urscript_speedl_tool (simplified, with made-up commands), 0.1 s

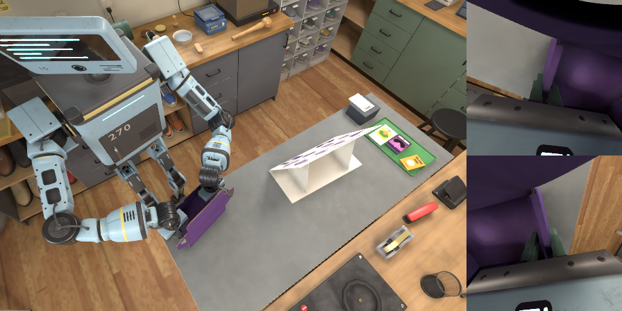R -220 1085 314, 2 100 -1, -66 1 -75, 23. L -84 1088 465, 0 100 -2, -66 -1 -76, 9. Base. Camera 1114, 0 84 54, 100 -1 0

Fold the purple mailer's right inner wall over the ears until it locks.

right: speedl(in_tool([0.000, 0.000, 0.000, 0.00, 0.00, 0.00]), a=5)
right: rq_move(255)
left: speedl(in_tool([0.000, 0.000, 0.000, 0.00, 0.00, 0.00]), a=5)
left: rq_move(255)
set_base([0.000, 0.000, 0.00])
